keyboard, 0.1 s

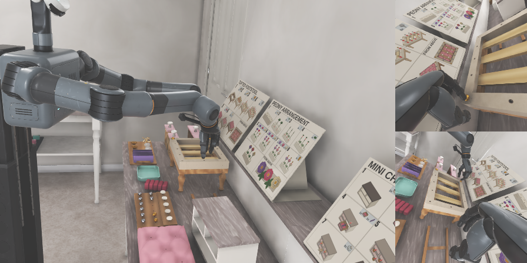R 73 504 1274, 0 100 0, 31 0 95, 42, tips 17 17 124, 26 76 124, 6 76 125, -13 40 66. L 103 587 1740, 10 99 6, -79 4 61, 10, tips 17 -26 124, 25 -63 124, 6 -44 75, -13 -40 67. Base. Camera 759, 3 32 95, 100 -8 0

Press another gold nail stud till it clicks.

L> z3 index 0 -1 1
